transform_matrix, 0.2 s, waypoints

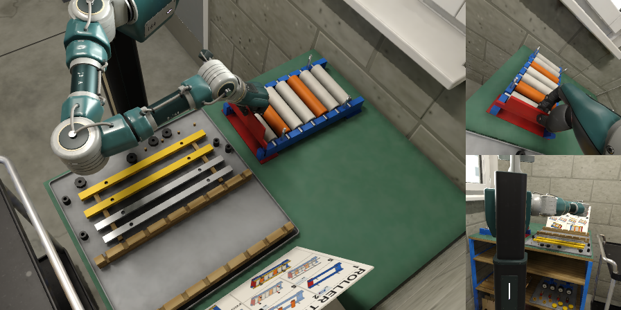R 447 -42 121, -1 2 -100, 48 88 2, 0, tips 14 39 124, 24 52 126, 6 54 125, -10 43 56, -22 42 51. Base. Camera 746 -657 1013, -25 45 -86, 83 55 5
matrix: -0.875 0.484 -0.008 0.447 0.483 0.875 0.025 -0.042 0.019 0.018 -1.000 0.121; gripper: 0.000; thumb: 0.014 0.039 0.124; index: 0.024 0.052 0.126; middle: 0.006 0.054 0.125; ring: -0.010 0.043 0.056; little: -0.022 0.042 0.051
base: 0.000 0.000 0.000

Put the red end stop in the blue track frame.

matrix: -0.860 0.510 -0.010 0.448 0.510 0.860 0.030 -0.042 0.023 0.020 -1.000 0.116; thumb: 0.018 0.060 0.116; index: 0.021 0.040 0.121; middle: 0.006 0.045 0.120
